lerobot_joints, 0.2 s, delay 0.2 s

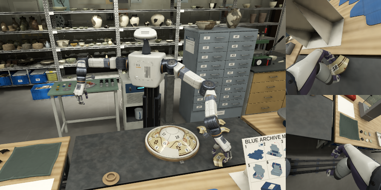R joints 90 80 -88 116 81 -79 37, 452 -370 213, -35 -1 -94, 94 0 -35, 49, tips 15 15 124, 24 79 125, 6 79 125, -10 40 66, -22 39 59. L joints 57 60 -69 57 51 -63 72, 575 630 28, -7 -9 -99, -39 -91 11, 47, tips 15 -14 124, 24 -77 125, 6 -75 125, -10 -40 66, -22 -39 59. Torso joints 770. Base. Camera 1601 513 849, -86 -31 -40, -33 94 -2
{"right_j1.pos": 90.3, "right_j2.pos": 79.7, "right_j3.pos": -88.2, "right_j4.pos": 115.6, "right_j5.pos": 80.8, "right_j6.pos": -78.5, "right_j7.pos": 36.6, "right_grip.pos": 51, "right_thumb_x.pos": 15.1, "right_thumb_y.pos": 14.9, "right_thumb_z.pos": 124.3, "right_index_x.pos": 23.8, "right_index_y.pos": 78.7, "right_index_z.pos": 125.3, "right_middle_x.pos": 6.0, "right_middle_y.pos": 78.8, "right_middle_z.pos": 125.1, "right_ring_x.pos": -9.8, "right_ring_y.pos": 40.4, "right_ring_z.pos": 65.8, "right_little_x.pos": -21.6, "right_little_y.pos": 39.5, "right_little_z.pos": 59.3, "left_j1.pos": 56.9, "left_j2.pos": 60.1, "left_j3.pos": -69.5, "left_j4.pos": 56.5, "left_j5.pos": 50.7, "left_j6.pos": -62.9, "left_j7.pos": 72.4, "left_grip.pos": 49, "left_thumb_x.pos": 15.2, "left_thumb_y.pos": -14.5, "left_thumb_z.pos": 124.2, "left_index_x.pos": 23.8, "left_index_y.pos": -77.3, "left_index_z.pos": 125.2, "left_middle_x.pos": 6.4, "left_middle_y.pos": -75.1, "left_middle_z.pos": 124.9, "left_ring_x.pos": -10.3, "left_ring_y.pos": -40.0, "left_ring_z.pos": 65.8, "left_little_x.pos": -21.6, "left_little_y.pos": -39.2, "left_little_z.pos": 59.0, "t1.pos": 769.8, "forward.pos": 0.0, "left.pos": 0.0, "turn_left.pos": 0.0}

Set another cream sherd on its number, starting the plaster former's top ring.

{"right_j1.pos": 90.3, "right_j2.pos": 79.7, "right_j3.pos": -88.2, "right_j4.pos": 115.6, "right_j5.pos": 80.8, "right_j6.pos": -78.4, "right_j7.pos": 36.6, "right_grip.pos": 51, "right_thumb_x.pos": 15.3, "right_thumb_y.pos": 15.2, "right_thumb_z.pos": 124.3, "right_index_x.pos": 23.8, "right_index_y.pos": 78.6, "right_index_z.pos": 125.2, "right_middle_x.pos": 6.0, "right_middle_y.pos": 78.9, "right_middle_z.pos": 125.1, "right_ring_x.pos": -9.9, "right_ring_y.pos": 40.4, "right_ring_z.pos": 65.2, "right_little_x.pos": -21.7, "right_little_y.pos": 39.7, "right_little_z.pos": 58.8, "left_j1.pos": 57.3, "left_j2.pos": 60.4, "left_j3.pos": -70.0, "left_j4.pos": 56.9, "left_j5.pos": 51.0, "left_j6.pos": -63.1, "left_j7.pos": 72.6, "left_grip.pos": 30, "left_thumb_x.pos": 16.1, "left_thumb_y.pos": -28.1, "left_thumb_z.pos": 122.2, "left_index_x.pos": 22.8, "left_index_y.pos": -70.0, "left_index_z.pos": 124.3, "left_middle_x.pos": 6.5, "left_middle_y.pos": -70.9, "left_middle_z.pos": 124.0, "left_ring_x.pos": -10.2, "left_ring_y.pos": -40.2, "left_ring_z.pos": 62.0, "left_little_x.pos": -20.6, "left_little_y.pos": -39.2, "left_little_z.pos": 56.0, "t1.pos": 770.4, "forward.pos": 0.0, "left.pos": 0.1, "turn_left.pos": 0.0}
